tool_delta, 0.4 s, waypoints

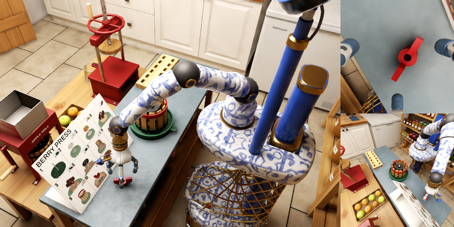R -189 1086 633, -2 95 -31, -10 30 95, 102, tips 0 -59 147, 51 29 147, -51 30 147. Base. Camera 1164, 1 74 67, 100 -1 0

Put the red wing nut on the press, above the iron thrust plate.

R501501506467495495501t500500500i500500500m500500500 B500500500
